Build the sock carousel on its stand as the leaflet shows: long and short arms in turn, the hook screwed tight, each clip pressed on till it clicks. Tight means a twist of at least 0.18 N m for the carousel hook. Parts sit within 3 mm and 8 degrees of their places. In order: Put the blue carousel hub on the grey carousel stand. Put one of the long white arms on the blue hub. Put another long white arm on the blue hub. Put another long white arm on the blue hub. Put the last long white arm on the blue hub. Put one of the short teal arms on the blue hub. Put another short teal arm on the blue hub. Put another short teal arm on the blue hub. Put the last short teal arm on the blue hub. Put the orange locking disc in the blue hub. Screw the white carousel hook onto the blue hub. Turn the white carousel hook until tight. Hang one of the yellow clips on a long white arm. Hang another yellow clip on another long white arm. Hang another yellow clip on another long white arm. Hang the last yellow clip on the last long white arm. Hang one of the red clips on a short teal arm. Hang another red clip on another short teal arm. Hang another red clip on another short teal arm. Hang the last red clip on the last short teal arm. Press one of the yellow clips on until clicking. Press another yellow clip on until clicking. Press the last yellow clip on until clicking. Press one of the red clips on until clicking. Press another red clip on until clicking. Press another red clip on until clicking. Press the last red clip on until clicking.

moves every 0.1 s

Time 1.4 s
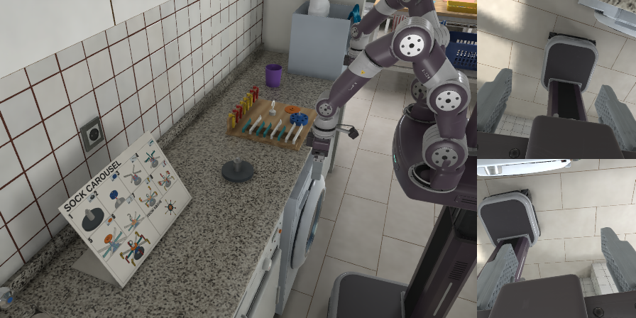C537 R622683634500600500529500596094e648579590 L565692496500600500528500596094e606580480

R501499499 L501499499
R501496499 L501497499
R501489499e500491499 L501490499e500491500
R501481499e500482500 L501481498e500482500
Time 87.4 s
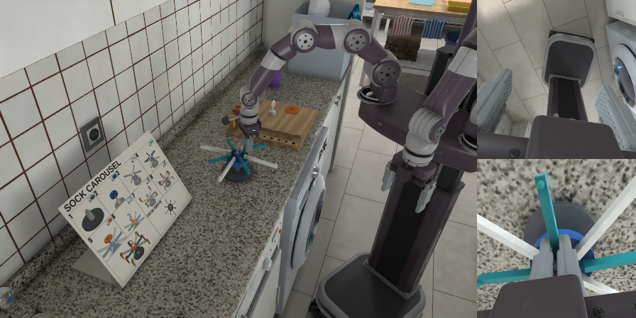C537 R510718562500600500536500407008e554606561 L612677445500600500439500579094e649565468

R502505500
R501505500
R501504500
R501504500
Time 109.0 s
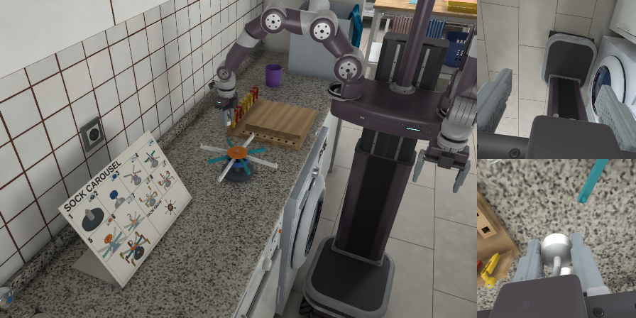C537 R487709595500600500443500418032e533599585 L641677461500600500409500541094e663565497

B496486529
B498493515
hold
hold
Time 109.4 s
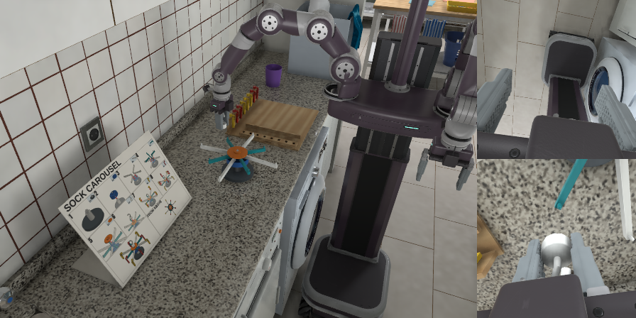C537 R484709590500600500446500416032e529599581 L643677462500600500407500537094e664565500

hold
hold
R501500500
R504499494500498500500
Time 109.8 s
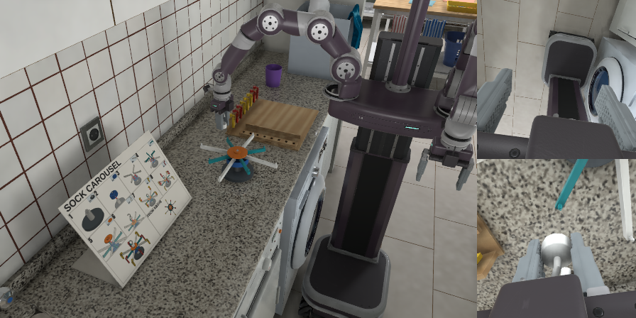C537 R485709590500600500446500416032e529599582 L643677462500600500407500537094e664565500

R509498484500495500500
R516498469500490500500
R523499457500486500500
R525499452499485500500
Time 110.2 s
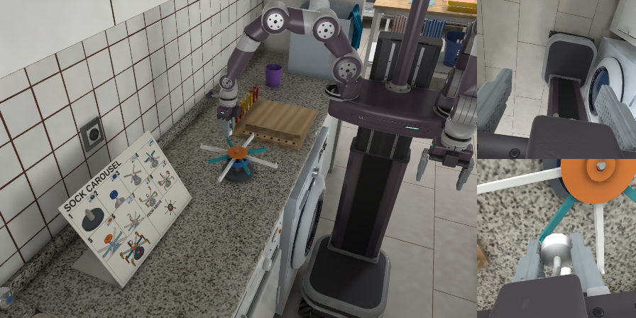C537 R492709575499600501461500408032e531595574 L643677462500600500407500537094e664565500

R524499452499485499500
R521501460499487499500
R516504470499490500500
R510507483499494500500
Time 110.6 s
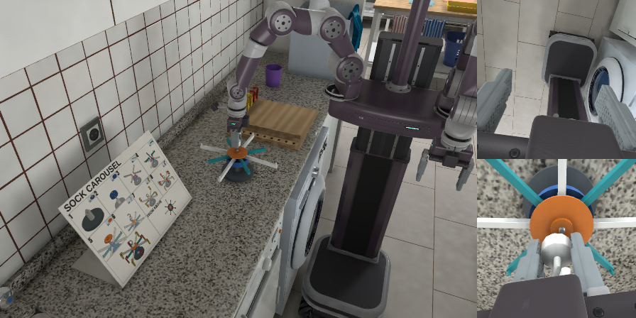C537 R499710559499600500478500402032e534593563 L643677462500600500407500537094e663565500

R505508494
hold
hold
hold
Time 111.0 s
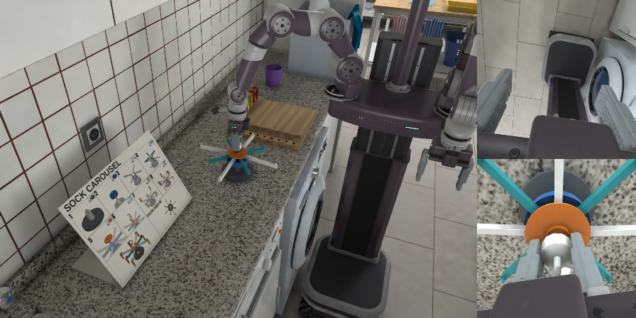C537 R499712558500600500479500402032e534594562 L643677462500600500407500537094e663565500

R502499500
hold
hold
R501500501
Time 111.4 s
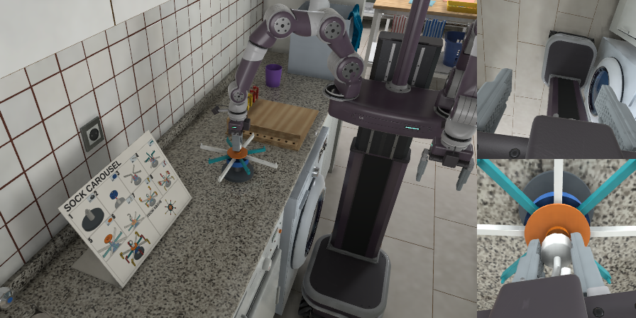C537 R499712558500600500479500402032e534594562 L643677462500600500407500537094e664565500

R502502500
R503503499
R502504499500499499500
R502504500
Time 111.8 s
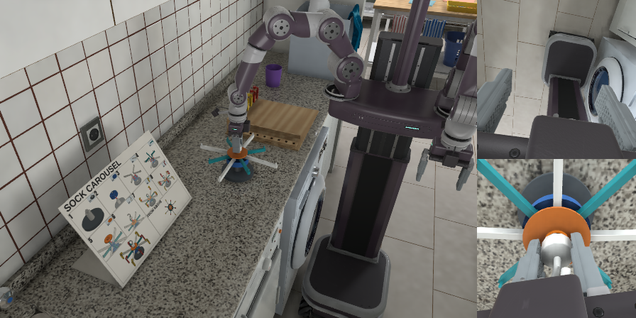C537 R500715557501600500479500402032e533596562 L643677462500600500407500537094e664565500

R502502501500500500500
R501500501
hold
hold
R501500501500503500500
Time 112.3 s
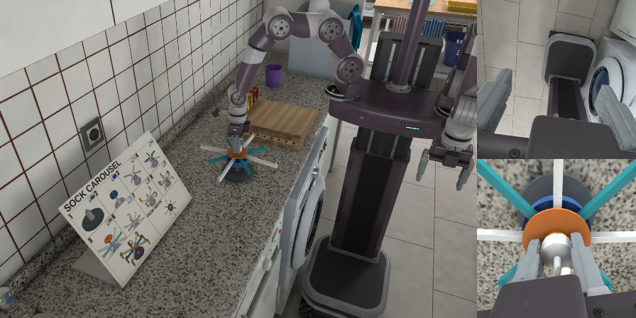C537 R500715557500600500479500402032e533596562 L643677462500600500407500537094e663565500

R501500501500521500500
R501500501500541500500
R501500501501551500500
R501500501501554500500
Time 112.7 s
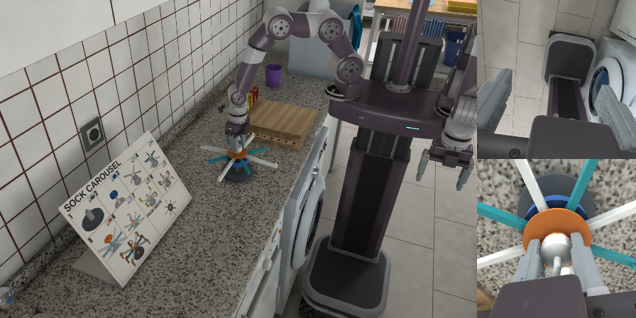C537 R500715557500600500433500426032e533596561 L643677462500600500407500537094e663565500

R501500501500553500500
R501499501500553500500
R501500501500554500500
R501500501500553499500
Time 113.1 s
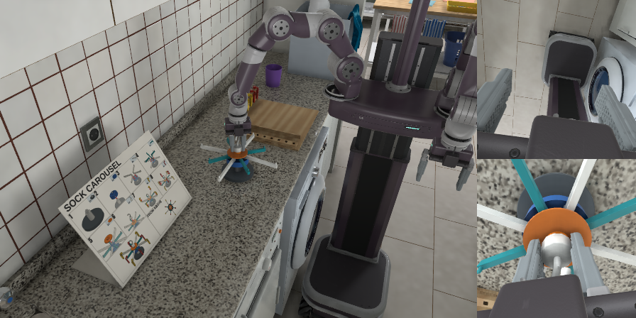C537 R500715557500600500400500498032e533596561 L643677462500600500407500537094e663565500

R501500501500553499500
R502500501500553500500
R502500501500553500500
R502500501500553499500
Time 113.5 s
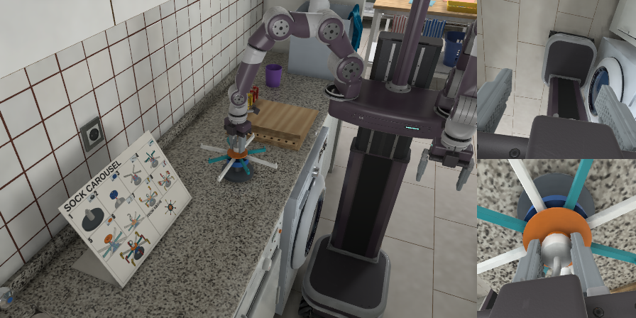C537 R499715557500600500430500572032e532596561 L643677462500600500407500537094e663565500

R502499501500553499500
R502500501500553500500
R502500501500553500500
R502499501500553500500
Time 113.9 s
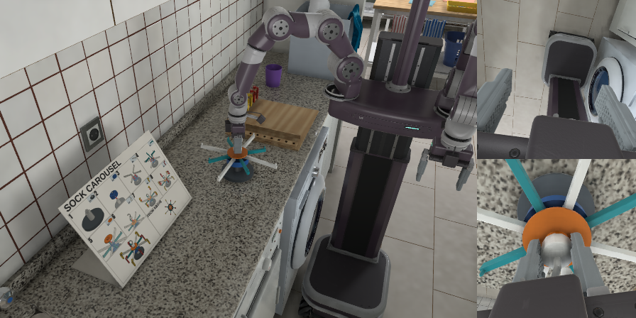C537 R499715558500600500504500600032e532596561 L643677462500600500407500537094e663565500

R502500501500553500500
R502500500500553500500
R502500500500553500500
R502499500499553500500
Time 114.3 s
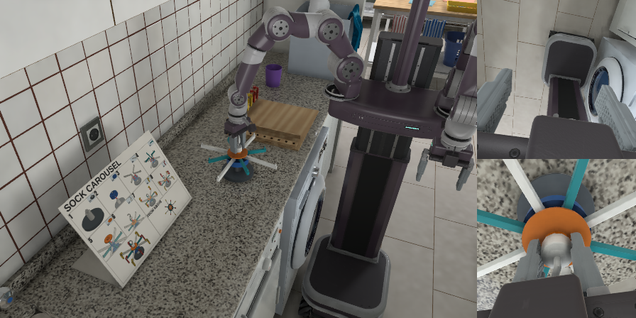C537 R500715558500600501576500565032e532596561 L643677462500600500407500537094e663565500

R501499501499553500500
R501500500500553500500
R501500500500553500500
R501500500500553500500
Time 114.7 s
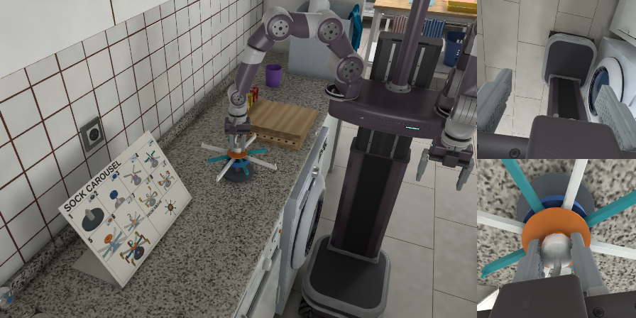C537 R500715558500600500599500489032e532596561 L643677462500600500407500537094e664565500

R501499500500553500500
R501500500500552500500
R501500501500553500500
R501500501500551500500
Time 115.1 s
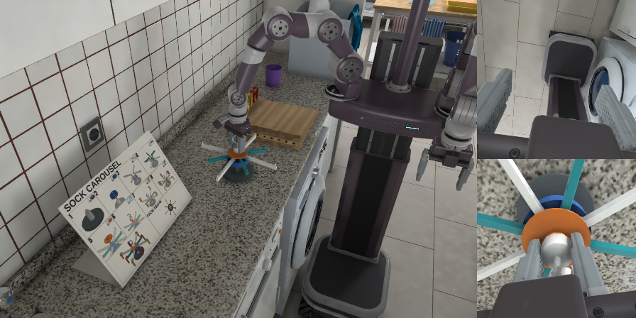C537 R500715558500600500560499420032e532596562 L643677462500600500407500537094e664565500

R501499501500532500500
R501499501500511500500
hold
hold
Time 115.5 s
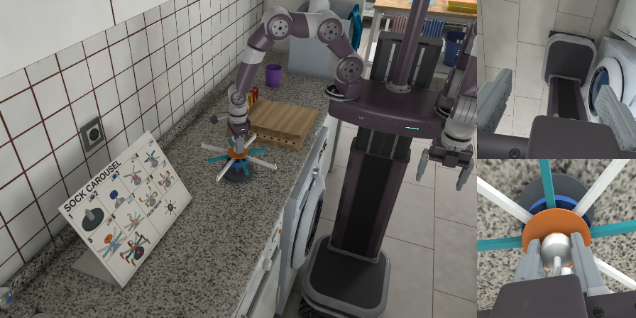C537 R500715557500600499535499406032e532596562 L643677462500600500407500537094e664565500

R501499501501500500524
hold
hold
R501499500
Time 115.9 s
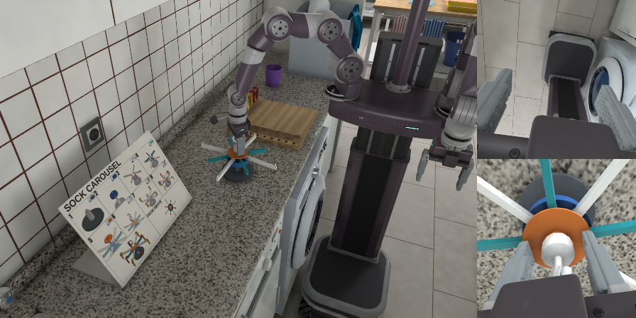C537 R500715558501600500535500406056e532596561 L643677462500600500407500537094e664565500

R501499500500490501500
R501499500500468501500
R501499500500451500500
R501499501500446500500
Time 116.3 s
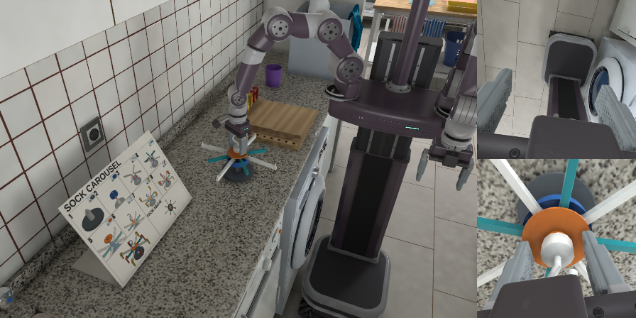C537 R499715557500600501571500430056e532596561 L643677462500600500407500537094e664565500

R501499501500446500500
R501499500500446500500
R501499500500446500500
R501499500500446500500
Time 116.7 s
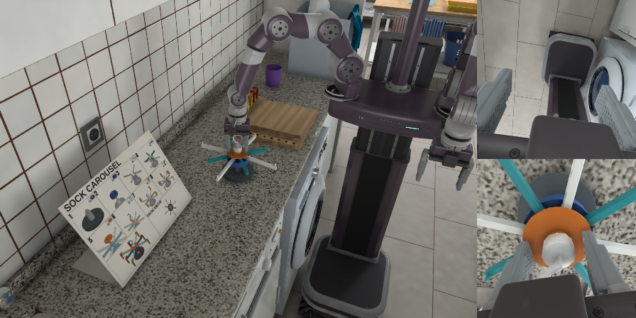C537 R499715557500600501600500505056e532597561 L643677462500600500407500537094e663565500

R502499501500446500500
R502498501500446500500
R501498501500446500500
R501499500500446500500
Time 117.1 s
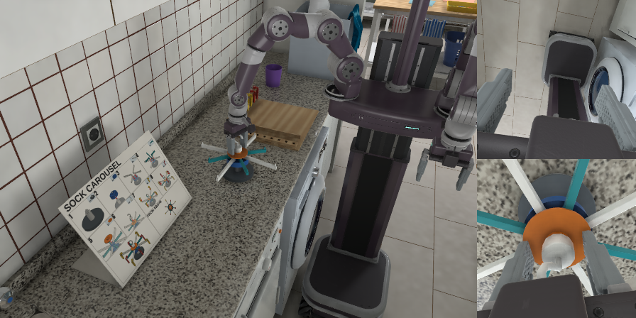C537 R499715557499600501563500577056e532596561 L643677462500600500407500537094e663565500

R502499500500446500500
R502499501500446500500
R502499501500446500500
R501499501500446500500
